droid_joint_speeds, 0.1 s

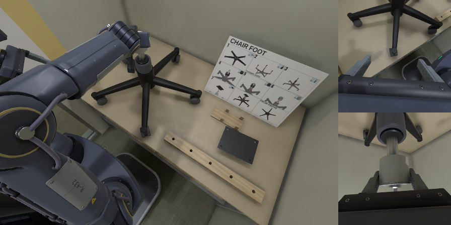R joints -67 44 -51 86 -129 -27 -45, 578 108 334, 63 47 -62, -59 81 0, 64. L joints -26 -42 -40 123 -17 63 -51, 276 336 285, 49 -37 -79, -60 -80 0, 110. Torso joints 510. Base. Camera 221 -301 743, 36 27 -89, 57 -82 -2

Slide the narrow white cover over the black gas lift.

[0.29, 0.01, 0.42, 0.23, 0.27, 0.40, -0.44, 0.51, 0.00, 0.00, 0.00, 0.00, 0.00, 0.00, 0.00, 0.00, 0.000, 0.000, 0.000, 0.00]
